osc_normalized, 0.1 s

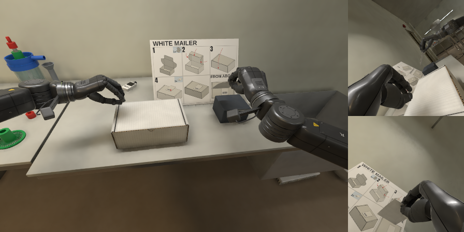R 617 -284 209, 85 1 -53, 53 -1 85, 0, tips 15 43 124, 21 53 126, 4 54 125, -12 48 120, -27 51 109. L 638 100 151, 19 -68 -71, -20 68 -70, 0, tips 15 -37 125, 21 -52 126, 4 -51 125, -12 -51 122, -27 -53 109. Base. Head -8 31. Camera 168 -14 467, 75 -12 -65, -14 -99 2

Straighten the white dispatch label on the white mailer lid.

[-0.002, 0.164, 0.019, 0.005, -0.001, 0.001, 0.99, 0.000, 0.000, 0.000, 0.000, 0.000, 0.000, 0.000, 0.000, 0.000, 0.000, 0.008, 0.001, 0.000, 0.000, 0.000, 0.000, 0.000, 0.000, 0.000, 0.000, 0.000, 0.99, 0.000, -0.006, 0.000, 0.000, 0.000, 0.000, 0.000, 0.000, 0.000, 0.000, 0.000, 0.000, 0.000, 0.000, 0.000, 0.000, 0.000, 0.000, 0.000, 0.000]
